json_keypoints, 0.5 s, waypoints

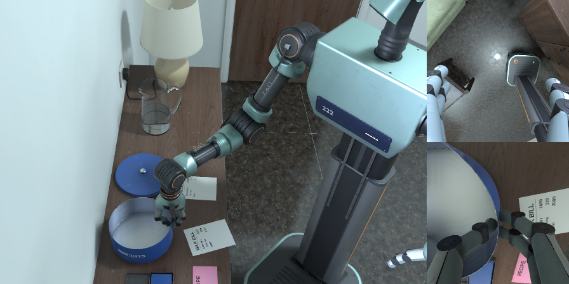R 490 -314 880, 0 1 -100, -82 57 0, 0, tips 0 -9 145, 12 8 147, -12 4 145. L 411 362 1284, 0 0 -100, 0 -100 0, 126, tips 0 75 145, 12 -74 147, -12 -74 147. Camera 1075 334 2149, -53 -45 -72, -69 72 6
{"right": {"points": [490.5, -314.9, 999.6, 498.7, -319.8, 879.6, 482.2, -308.4, 879.7], "thumb": [0.0, -9.1, 144.8], "index": [11.5, 7.5, 146.8], "middle": [-11.5, 3.6, 145.2]}, "left": {"points": [411.6, 362.0, 1404.5, 411.4, 288.9, 1284.5, 411.4, 435.0, 1284.5], "thumb": [0.0, 75.2, 145.4], "index": [11.5, -74.1, 146.5], "middle": [-11.5, -74.1, 146.5]}}

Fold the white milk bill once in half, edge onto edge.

{"right": {"points": [495.8, -325.3, 993.9, 505.2, -330.0, 873.9, 488.0, -319.8, 873.8], "thumb": [0.0, 8.3, 135.9], "index": [11.5, -9.8, 138.2], "middle": [-11.5, -5.4, 141.2]}, "left": {"points": [411.3, 362.1, 1404.5, 411.2, 289.1, 1284.5, 411.2, 435.2, 1284.5]}}
